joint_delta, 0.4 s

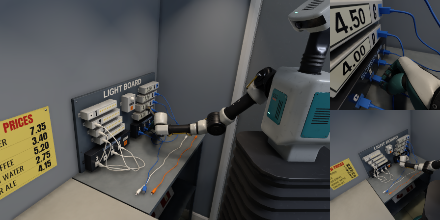R joints 25 23 51 -30 -66 135, 499 -591 43, 51 -29 -81, -50 -86 0, 0, tips 15 36 124, 16 56 125, 6 44 73, -10 40 65, -21 39 59. Torso joints 457. Base. Camera 515 673 701, -8 -92 -38, -100 6 6

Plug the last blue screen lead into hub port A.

R520499471495515497500t502519492i504478491m500500496r500500496l501501496
